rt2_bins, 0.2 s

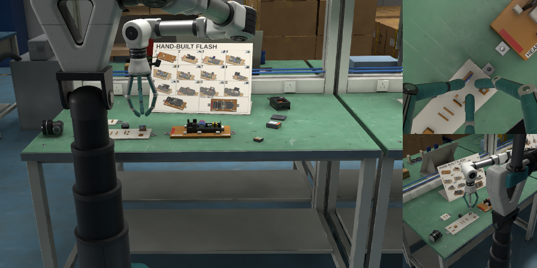R 376 -72 879, 0 0 -100, -97 -26 0, 18, tips 0 -15 200, 13 7 199, -13 8 200. Base. Camera -1201 -417 1398, 93 8 -35, 8 -100 -2

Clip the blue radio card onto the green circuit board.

0 128 129 121 128 128 125 229 128 128 128 128 128 128 128 128 128 128 128 128
